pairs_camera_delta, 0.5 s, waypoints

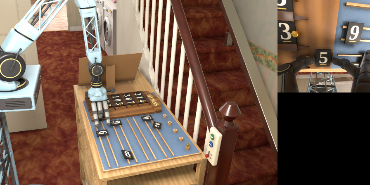R -225 127 1705, 0 92 40, 31 38 -87, 48, tips 0 -37 158, 30 124 157, 0 34 160, -30 123 159. Camera 936, 3 -89 -46

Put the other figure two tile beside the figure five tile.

position x=+1 y=-24 z=-12 rotation rx=-0.1 ry=-15.9 rz=-8.4 grip=-3 thumb thumb_x=+0 thumb_y=+2 thumb_z=-1 index index_x=+0 index_y=+0 index_z=+1 middle middle_x=+0 middle_y=-2 middle_z=-1 ring ring_x=+0 ring_y=+1 ring_z=-2
